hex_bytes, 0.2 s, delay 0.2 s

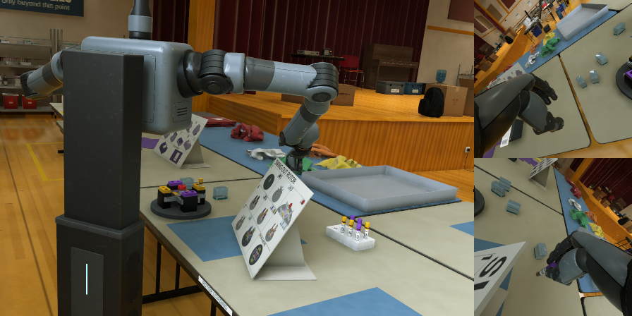R 240 448 1668, 0 100 -1, -8 1 100, 7, tips 17 35 124, 24 58 125, 6 59 125, -13 42 57. L -409 336 1942, 0 100 0, -76 0 -65, 39, tips 17 -19 124, 26 -74 125, 6 -75 124, -13 -40 66. Base. Camera 1425, 2 23 97, 100 -8 0

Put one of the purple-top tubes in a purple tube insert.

A9998579E7E28037B3FFF800800800800800800800800800800800800800800800800800800980800800800800800800800800800800800800800800800
